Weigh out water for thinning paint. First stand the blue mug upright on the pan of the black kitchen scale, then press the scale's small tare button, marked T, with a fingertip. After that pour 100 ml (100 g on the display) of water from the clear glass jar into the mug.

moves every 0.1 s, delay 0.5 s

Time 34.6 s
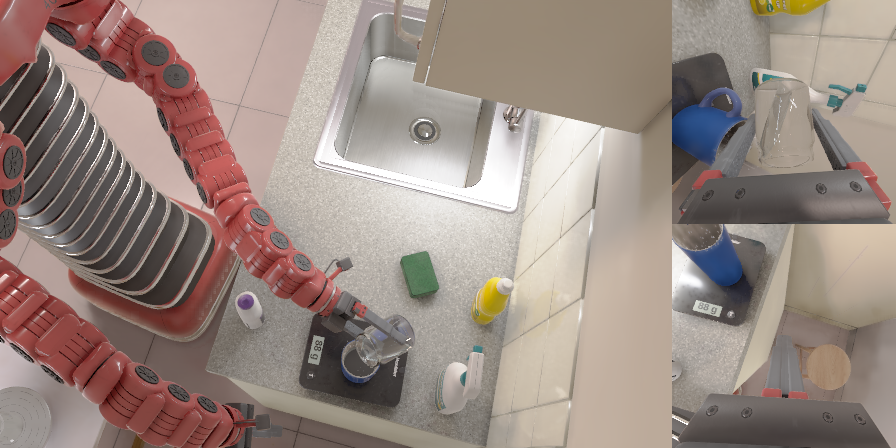C569 R472814261550587498496500400000e397738289 L527798300579539453544410500075e444771374

hold
hold
hold
hold
hold
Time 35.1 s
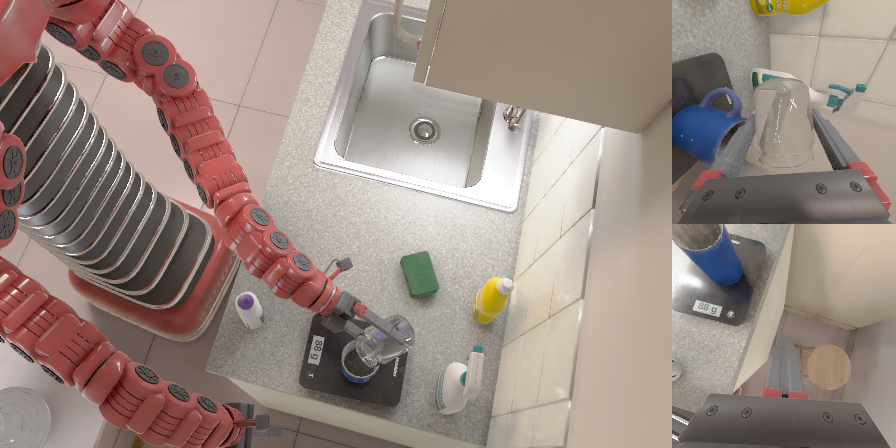C569 R472814261550587498496500400000e397738289 L527798300579539453544410500075e444771374

hold
hold
hold
hold
hold
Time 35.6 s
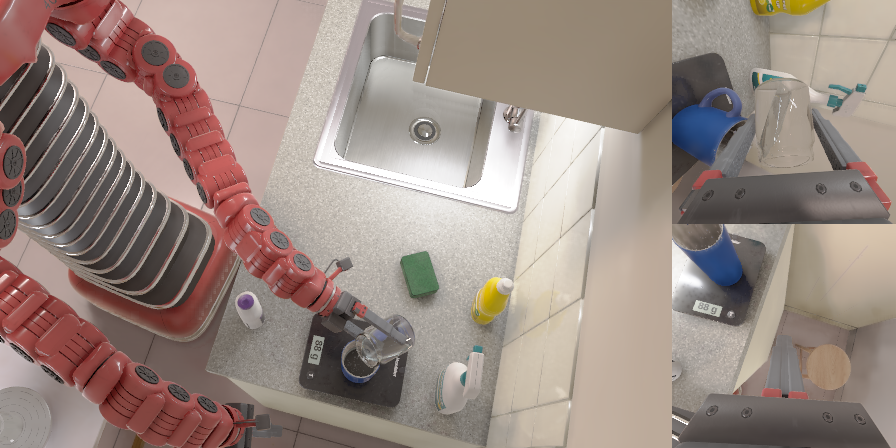C569 R472814261550587498496500400000e397738289 L527798300579539453544410500075e444771374

hold
hold
hold
hold
hold
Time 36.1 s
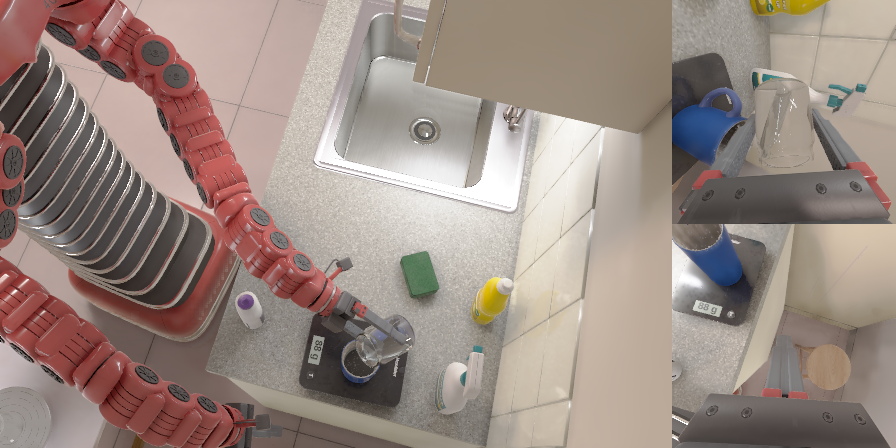C569 R472814261550587498496500400000e397738289 L527798300579539453544410500075e444771374

hold
hold
hold
L499497502501500498500
L499497502502500497500
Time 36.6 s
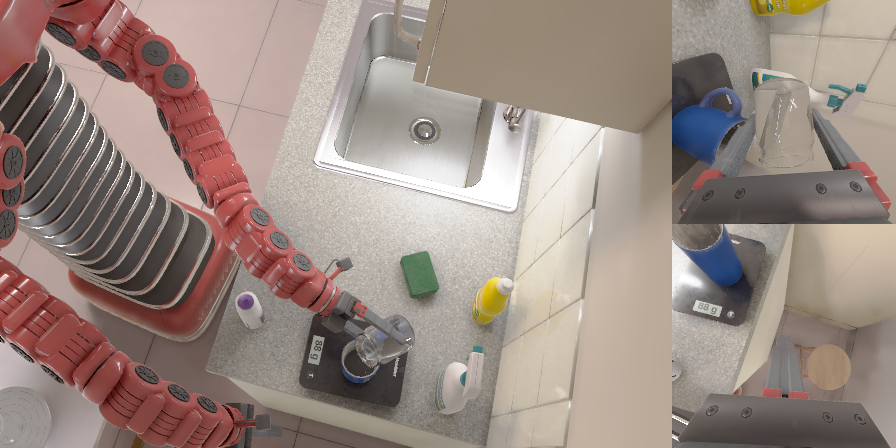C569 R472814261550587498496500400000e397738289 L527798300579539453544410500075e444771374

L499497502502500496500
L499496502502500496500
L499496502502500496500
L499496501502500496500
L499496501502500496500
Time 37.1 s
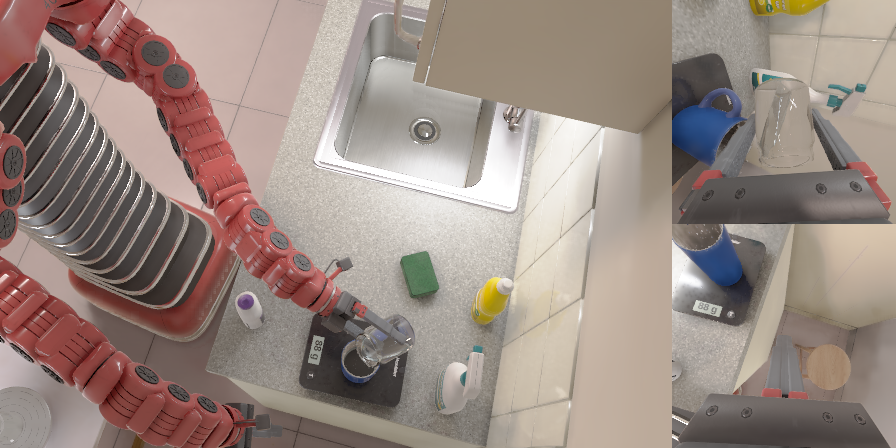C569 R472814261550587498496500400000e397738289 L527798300580539454543410499075e444771374

hold
L498497501500500499500
L498498502499500501500
L499498503498500503500
L499499503497500505500
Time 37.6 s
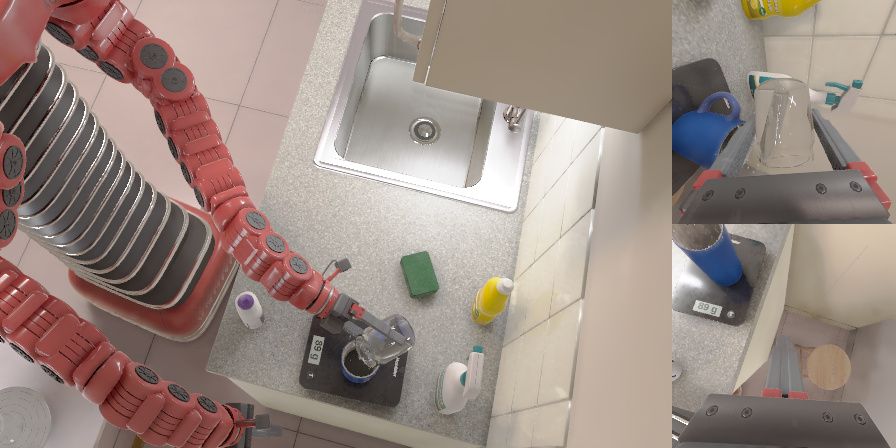C569 R472814261550587498496500400000e397738289 L528798300582535455538407496075e442773372

L499499502496500507500
L500499502495500508500
L500498502494500509500
L498498502494500510500
L496498501494500510500
